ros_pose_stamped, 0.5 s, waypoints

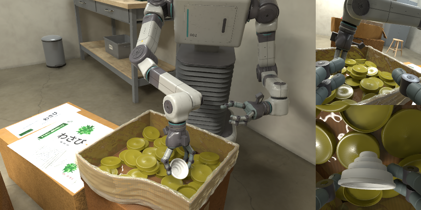R 798 -43 503, 16 10 -98, -73 69 -5, 59, tips 0 -41 145, 12 31 146, -12 38 146. L 584 121 629, 47 -88 0, -87 -47 15, 61, tips 0 40 146, 12 -38 147, -12 -38 147. Camera 1503 24 1122, -87 -18 -46, -21 98 1
right_pose: {position: {x: 0.7978, y: -0.0428, z: 0.5027}, orientation: {x: -0.396, y: 0.913, z: 0.012, w: 0.095}}
right_gripper: {position: 0.0590}
right_thumb: {thumb_x: 0.0000, thumb_y: -0.0415, thumb_z: 0.1452}
right_index: {index_x: 0.0115, index_y: 0.0315, index_z: 0.1459}
right_middle: {middle_x: -0.0115, middle_y: 0.0377, middle_z: 0.1462}
left_pose: {position: {x: 0.5838, y: 0.1215, z: 0.6286}, orientation: {x: 0.631, y: -0.318, z: 0.578, w: 0.408}}
left_gripper: {position: 0.0606}
left_thumb: {thumb_x: 0.0000, thumb_y: 0.0395, thumb_z: 0.1458}
left_index: {index_x: 0.0115, index_y: -0.0382, index_z: 0.1470}
left_middle: {middle_x: -0.0115, middle_y: -0.0382, middle_z: 0.1470}

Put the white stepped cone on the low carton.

right_pose: {position: {x: 0.7676, y: -0.0920, z: 0.5746}, orientation: {x: -0.324, y: 0.937, z: -0.015, w: 0.131}}
right_gripper: {position: 0.0440}
right_thumb: {thumb_x: 0.0000, thumb_y: -0.0295, thumb_z: 0.1434}
right_index: {index_x: 0.0115, index_y: 0.0227, index_z: 0.1442}
right_middle: {middle_x: -0.0115, middle_y: 0.0252, middle_z: 0.1444}
left_pose: {position: {x: 0.5838, y: 0.1213, z: 0.6286}, orientation: {x: 0.631, y: -0.319, z: 0.578, w: 0.407}}
left_thumb: {thumb_x: 0.0000, thumb_y: 0.0395, thumb_z: 0.1459}
left_index: {index_x: 0.0115, index_y: -0.0378, index_z: 0.1469}
left_middle: {middle_x: -0.0115, middle_y: -0.0379, middle_z: 0.1470}
